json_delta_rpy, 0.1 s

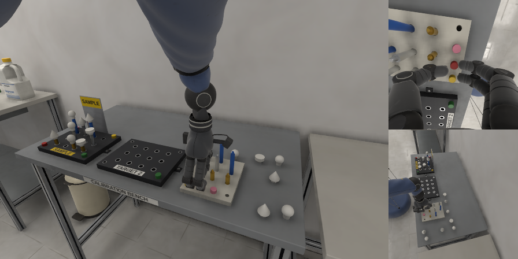R 549 -604 46, 1 1 -100, -100 -9 -1, 19, tips 0 -21 159, 15 20 161, -15 20 160. Base. Camera 101 -799 462, 81 38 -45, 42 -91 -2

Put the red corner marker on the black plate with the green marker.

{"arm": {"position": {"x": 0.6, "y": 0.0, "z": -0.5}, "grip": 0.13}}
